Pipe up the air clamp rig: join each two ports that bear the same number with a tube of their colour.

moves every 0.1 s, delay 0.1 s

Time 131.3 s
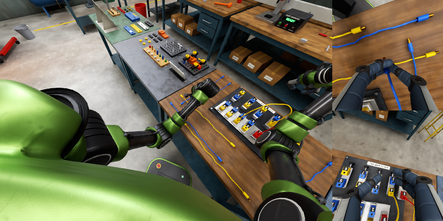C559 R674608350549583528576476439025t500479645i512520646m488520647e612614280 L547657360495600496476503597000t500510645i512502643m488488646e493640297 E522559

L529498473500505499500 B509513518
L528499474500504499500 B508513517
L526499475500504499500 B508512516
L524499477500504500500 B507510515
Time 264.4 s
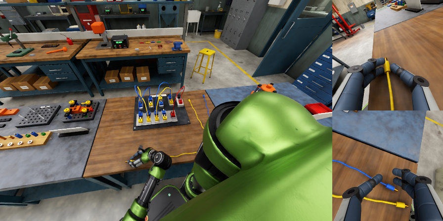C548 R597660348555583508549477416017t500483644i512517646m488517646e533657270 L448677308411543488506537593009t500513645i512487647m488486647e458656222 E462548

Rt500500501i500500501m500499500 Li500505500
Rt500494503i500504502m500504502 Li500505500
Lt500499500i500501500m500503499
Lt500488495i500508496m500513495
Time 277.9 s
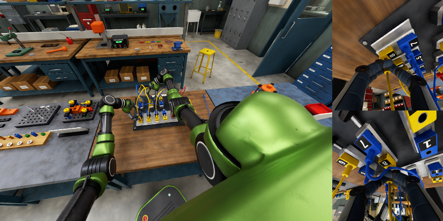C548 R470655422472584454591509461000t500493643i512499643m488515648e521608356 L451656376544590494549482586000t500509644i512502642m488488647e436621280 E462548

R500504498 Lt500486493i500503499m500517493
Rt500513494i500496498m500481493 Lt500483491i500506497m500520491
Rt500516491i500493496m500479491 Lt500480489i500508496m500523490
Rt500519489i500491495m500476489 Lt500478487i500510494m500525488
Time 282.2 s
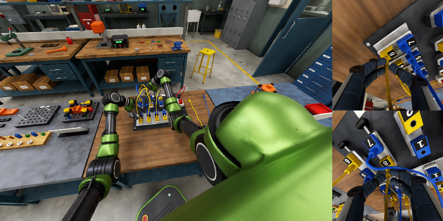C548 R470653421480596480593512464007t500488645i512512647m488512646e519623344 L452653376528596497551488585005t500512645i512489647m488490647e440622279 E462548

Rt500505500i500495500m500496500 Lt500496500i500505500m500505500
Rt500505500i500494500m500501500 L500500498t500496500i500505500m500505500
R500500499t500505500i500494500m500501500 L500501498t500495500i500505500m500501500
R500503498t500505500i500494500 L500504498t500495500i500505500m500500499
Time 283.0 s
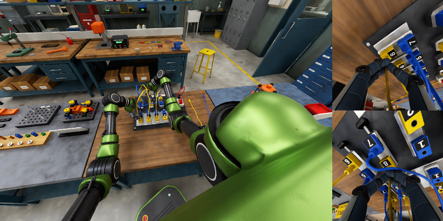C548 R470654421480596481593512465000t500495645i512503647m488511647e519624345 L452654376528596497551487585000t500506645i512497647m488492648e440623280 E462548

R500518499 L500518500
R500522500 L499521500
R500525500 L499524500
R501526500 L499527500
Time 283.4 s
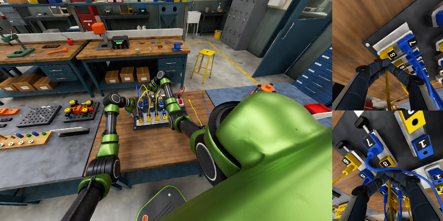C548 R469655423480596481593513465000t500495645i512503646m488511646e519624347 L452655378528596498551487585000t500506645i512498647m488492647e439622282 E462548

R502527500 L499527500
R502530500 L499530500
R501531500 L499530500
L498530500
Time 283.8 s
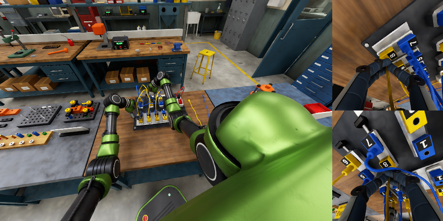C548 R469656424479596482593514465000t500493645i512502646m488510646e518624349 L452656380529596499551486585000t500508645i512499646m488493647e439622284 E462548

hold
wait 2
R501513500499500499500t500505499i500499499m500496500 L499513499498500501500t500495499i500500499m500506499
R500498499500500500500t500497500i500507500m500501500 L500499498500500500500t500502500i500493500m500498500
R500495498t500489501i500515501m500507501 L500496498t500510501i500484501m500490500
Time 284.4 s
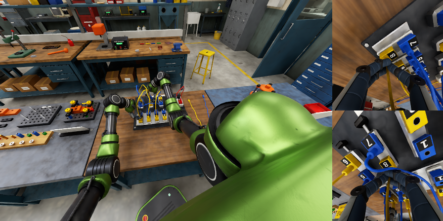C548 R468656424479596482592514465000t500493645i512502646m488510646e518623349 L451656380529596499551485585000t500508645i512499646m488493647e439622284 E462548

Rt500486501i500517501m500510501 L500496498t500512501i500483501m500487500
Rt500487501i500516501m500510501 Lt500513501m500486501
R501496496t500494500i500512500m500508501 L501494496t500506500i500493500m500490500
R502492497i500508500m500503500 L499490497m500497500
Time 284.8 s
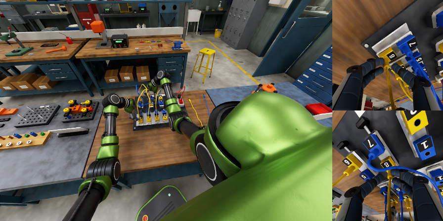C549 R469655420479596481593514464020t500481646i512517647m488518646e520625343 L452655376529596499551486585019t500519646i512483647m488483647e440624277 E462548

R503487500m500499500 L496483498
R504479504i500499500m500499500 L491473500
R505474505i500497500m500499500 L488464500m500501500
R506474505i500496500 L486458500
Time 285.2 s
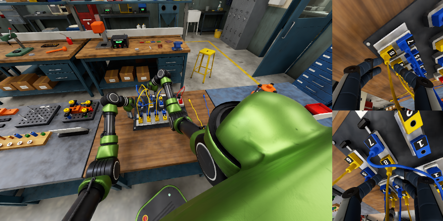C548 R470651421479596482592514465026t500479645i512524647m488520647e520624344 L451650376529596499551485585025t500521646i512480647m488479647e439623279 E462548

R505478503 L486457500
R503486501 L488462500
L491471499
R500497499 L494482499
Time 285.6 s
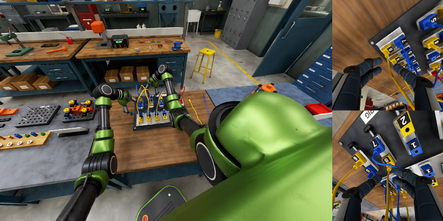C548 R472645422479596482592514465024t500479645i512520647m488520647e520621347 L447638376529596499551485585024t500521646i512480647m488480646e437618282 E462548

hold
hold
hold
hold
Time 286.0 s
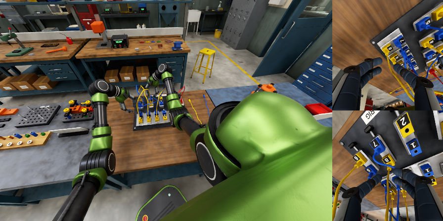C548 R472644423479596482592514465024t500479645i512520647m488520647e520621347 L445632376529596499551485585024t500521646i512480647m488480646e436616283 E462548

hold
hold
L500500498
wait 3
R500495498 L500495498
R500489498 L500490497
R500477499502497500500 L498479496501500501500
R500468499504493499500 L494472494502501502500
R500460499508485499500 L488468490504502504500
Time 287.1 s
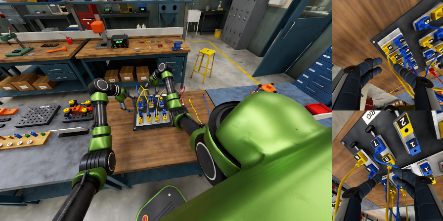C548 R472641423479596482593514465024t500479645i512520647m488520647e520620347 L445630376529596499551485585024t500521646i512480647m488480646e436615284 E462548

R500458500511477498500 L482469485505503506500
R501461503514471497500 L477473480506503508500
R503466507516468497500 L473478477507503509500
R508473515518468497500 L470482475507503510500
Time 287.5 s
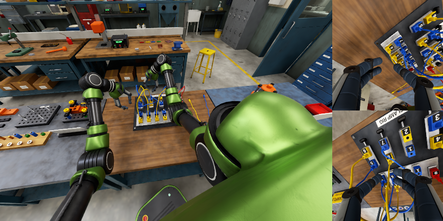C548 R472630423483598487597515483024t500479645i512520647m488520647e518613352 L441621373524597503554484583024t500521646i512480647m488480646e434614284 E462548

R513481522520468497500 L467485474507504511500
R520489531521468497500 L465486473507503511500
R524496537522469496500 L463488472508503512500
R529501542523469496500 L462489470508503512500
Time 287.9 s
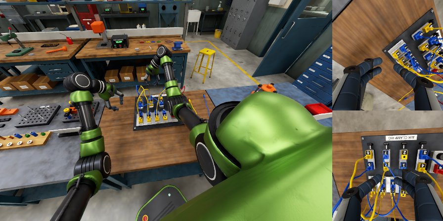C548 R475622429488599503597511522024t500479645i512520647m488520647e518605356 L431615366513599510559484579024t500521646i512480647m488480646e431618281 E462548

R533505543523469496500 L462490469508502512500
R536509542522468496500 L461491467507502512500
R539512539521468496500 L462491466507502512500
R540514534520467496500 L461491466506501513500
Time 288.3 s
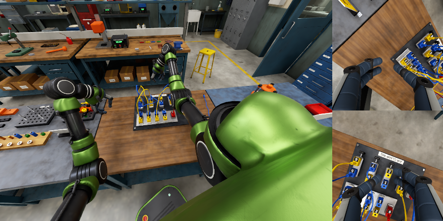C548 R486623446487596526581495559024t500479645i512520647m488520647e523597361 L417611355499598521563485576024t500521646i512480647m488480646e426623275 E462548

R541515529519466496500 L462491465506501513500
R540515522518466496500 L462492466506500513500
R540514516517465496500 L462493466506500513500
R540514509515465495500 L462493466505500513500
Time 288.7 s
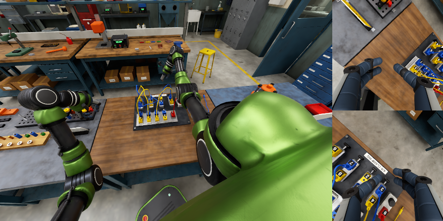C548 R498627456480590538557479579024t500479645i512520647m488520647e529590364 L405609346487595527566488574024t500521646i512480647m488480646e422627269 E462548

R539514504514464495500 L462493467505499513500
R539514498512464495500 L461493467504499513500
R539513494511463495500 L461494468504498513500
R540512489509463494500 L461493468504498513500
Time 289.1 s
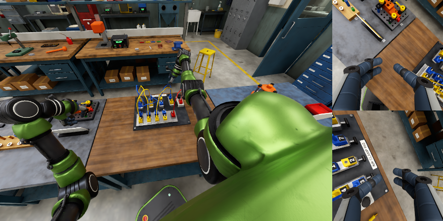C548 R512633461466584543516460590024t500479645i512520647m488520647e536587366 L391606335471590534567494574024t500521646i512480647m488480646e418631263 E462548

R541513484507462494500 L461493468503498513500
R542513480505462493500 L460493467503498513500
R544513476504462493500 L460493467502497513500
R544512473502462493500 L461493467502497513500
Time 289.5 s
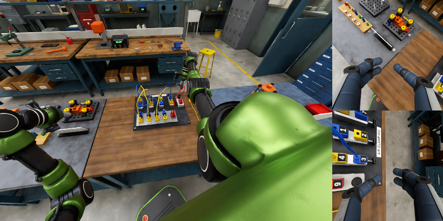C548 R526638457455583533475453585024t500479645i512520647m488520647e543584366 L378604325457583537566501575024t500521646i512480647m488480646e414633257 E462548

R545513470500462493500 L462493467502497513500
R543513467497462493500 L463493468501497513500
R542514464495463494500 L465493468501497513500
R538514462493463494500 L467493469500497512500
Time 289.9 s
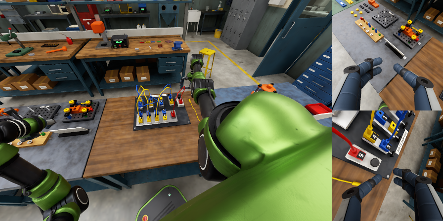C548 R540643448451586513439455565024t500479645i512520647m488520647e548585366 L365602314445575537563508577024t500521646i512480647m488480646e410635251 E462548

R537515461492463495500 L469493470500497512500
R533515461490463495500 L471494471500497511500
R531515460488463496500 L473494473500498511500
R528515461486464496500 L475495474499498510500
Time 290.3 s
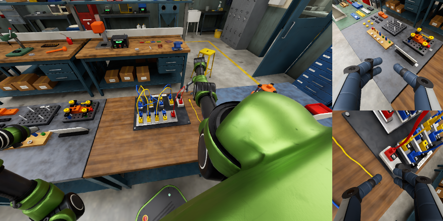C548 R553648436456589486415464537024t500479645i512520647m488520647e551590364 L354599305434566535559517579024t500521646i512480647m488480646e408637246 E462548

R526515461485464497500 L477495476499498510500
R523515462484465497500 L478495477499498510500
R520514464484465497500 L480495479499499509500
R517513466483466497500 L481495481499499509500
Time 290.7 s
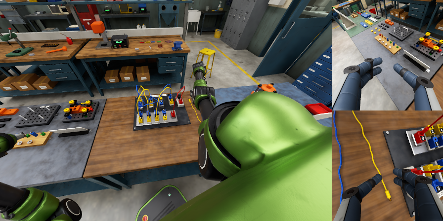C548 R563653423471585457405470505024t500479645i512520647m488520647e550596363 L346597297426559533555524580024t500521646i512480647m488480646e406638242 E462548

R516513467482466497500 L482496482498499508500
R515511469481467497500 L482497482498499508500
R515509470480467496500 L482497482498499508500
R515505473479469496500 L483496483498499508500
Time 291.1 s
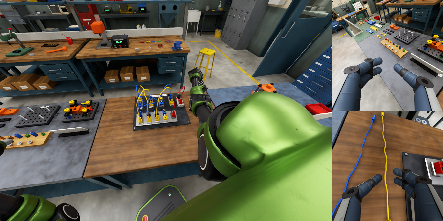C548 R569658412495575434408471474024t500479645i512520647m488520647e547606359 L339596291420552531551531580024t500521646i512480647m488480646e405639238 E462548

R515503476479471496500 L485496484498499507500
R512501481482477497500 L488497486499499506500
R509500486487483497500 L491498489
R505499491492490498500
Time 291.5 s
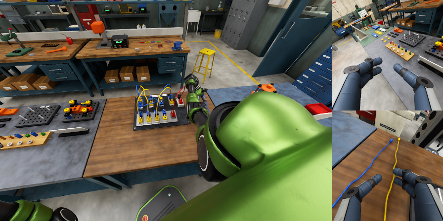C548 R574659405520560422418467454024t500479645i512520647m488520647e543615354 L335595287416546530548536580024t500521646i512480647m488480646e405640236 E462548

L498499496500500501500
R501498497
hold
hold
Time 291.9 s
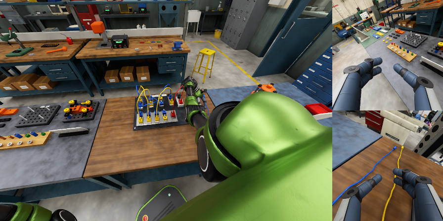C548 R576659403531551420423464448024t500479645i512520647m488520647e542618352 L333595285415544529547537580024t500521646i512480647m488480646e405640235 E462548

B500501499
B498505491
B495514475
B492525458
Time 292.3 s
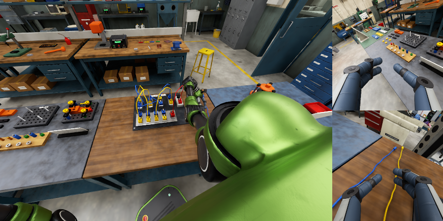C548 R576659402531551420423464448024t500479645i512520647m488520647e542618351 L333595285415544529547538580024t500521646i512480647m488480646e405640234 E462548

B490534444
B488539436
B488541433
B488539436
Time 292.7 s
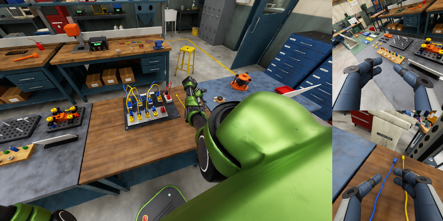C548 R576659402530551420423464448024t500479645i512520647m488520647e539618354 L333595285415544529547537580024t500521646i512480647m488480646e406640234 E462548

B490534443
B492526456
B496516473
B498505489
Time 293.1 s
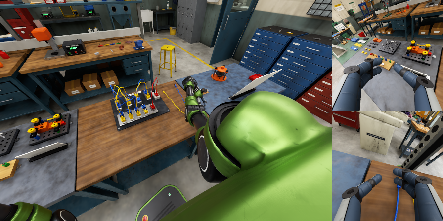C548 R576659403530551420423464448024t500479645i512520647m488520647e541617354 L333595286415544529547537580024t500521646i512480647m488480646e406640236 E462548

hold
hold
hold
hold
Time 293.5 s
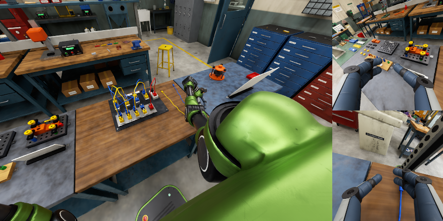C548 R576659402530551420423464448024t500479645i512520647m488520647e541617351 L333594285415544529547538580024t500521646i512480647m488480646e405640234 E462548

hold
hold
hold
hold
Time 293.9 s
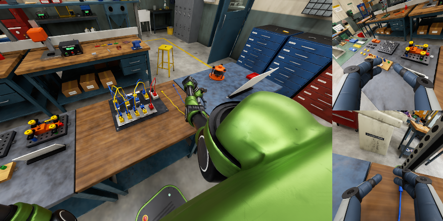C548 R576659403530551420423464448024t500479645i512520647m488520647e542618352 L333595285415544529547537580024t500521646i512480647m488480646e405640235 E462548

hold
hold
hold
R494498495t500501500i500499500m500498500
R488499491t500504499i500497499m500497499
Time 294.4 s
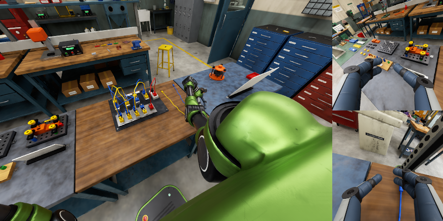C548 R576659403530551420423464448024t500479645i512520647m488520647e542618352 L333595285415544529547538580024t500521646i512480647m488480646e405640235 E462548

R477500484t500514495i500489497m500489497
R469501480499500499500t500505499i500496499m500496499
R467505478499500500500t500514494i500489496m500488496
R470511480500500500500t500494503i500504502m500504502
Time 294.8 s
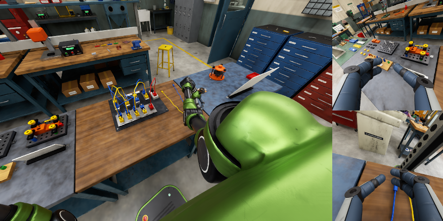C548 R571659400530552420423464448011t500487643i512514645m488514645e539623348 L333595285415544529547538580024t500521646i512480647m488480646e405640235 E462548

R479517485
R488521491i500506503
R495519495
R498514498
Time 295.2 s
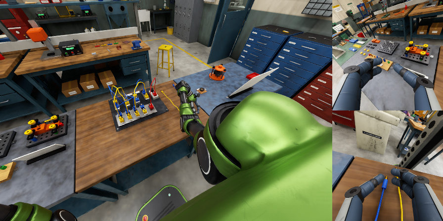C548 R562664394531551420423464447016t500483645i512516646m488516647e535628343 L333595285415544529547538580024t500521646i512480647m488480646e405640235 E462548

R500508498
hold
hold
hold
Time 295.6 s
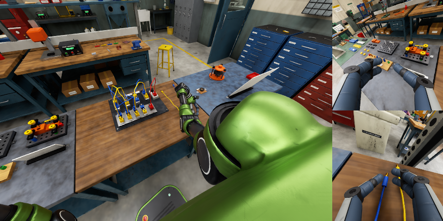C548 R561668394531551420423464448018t500482646i512517647m488517647e535629343 L333595285415544529547538580024t500521646i512480647m488480646e405640235 E462548

R500499499
hold
R500500499t500501500i500499500m500499500
R500504498500501501500
R500508497
R501513496501502501500
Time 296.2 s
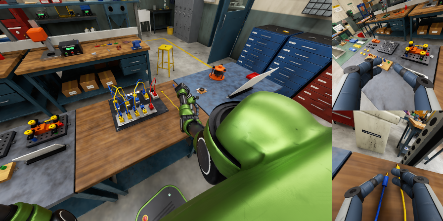C548 R561669394530551420423464448016t500483646i512516647m488516647e535629343 L333595285415544529547538580024t500521646i512480647m488480646e405640235 E462548

R501514496501502500500
R501514497
R500512497
R500510498
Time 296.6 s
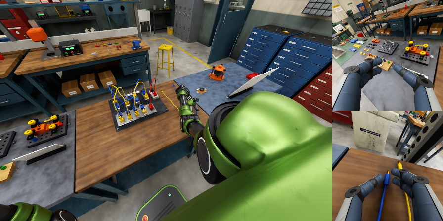C548 R562674393528552419422464449016t500483646i512516647m488516647e536629343 L333595285415544529547538580024t500521646i512480647m488480646e405640235 E462548

R500509499
R500507499
R500505499
hold
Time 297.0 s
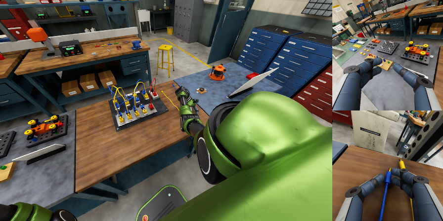C548 R562676393529552419422464449014t500485645i512516647m488516647e536628344 L333595285415544529547537580024t500521646i512480647m488480646e405640235 E462548

Rt500497501
hold
Rt500496501
hold
Rt500501501i500495500m500496500
Rt500502501m500495500
R499503499t500503501i500494500m500495500
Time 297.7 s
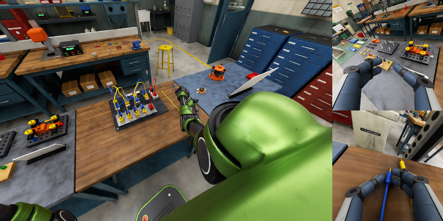C548 R562676393529552419421465449013t500485645i512515647m488515647e536628344 L333595286415544529547537580024t500521646i512480647m488480646e405640235 E462548

R499502498t500500501i500494500m500499500
Rt500497501i500494500
Ri500494499
Rt500511495i500492495m500488495
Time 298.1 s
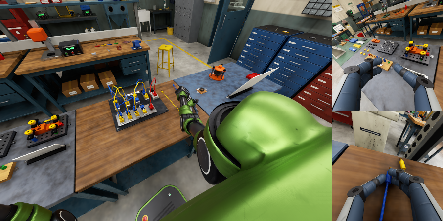C548 R562676393529552419422464449006t500488645i512508647m488514647e536628344 L333595285415544529547537580024t500521646i512480647m488480646e405640235 E462548

Rt500523488i500484491m500479491
Rt500531481i500479487m500472486
Rt500527483i500484490m500471485
Rt500525484m500470484
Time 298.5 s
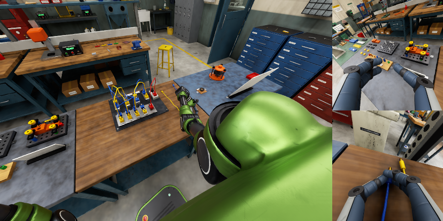C548 R562677393529552419422464449000t500493643i512498642m488514647e536628344 L333595285415544529547537580024t500521646i512480647m488480646e405640235 E462548

Rt500524485i500487492
Rt500523486
hold
R500501498
R500498498
R500493498501500500500
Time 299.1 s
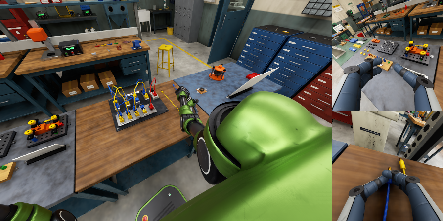C548 R562677393528552419422464449000t500494642i512497641m488514647e536628344 L333595285415544529547537580024t500521646i512480647m488480646e405640235 E462548

R500484500504501502500
R500475502509501503500t500518490i500491495m500473486
R499471504517502506500t500513494i500495497m500477489
R498471505524501508500t500507498i500499500m500481492
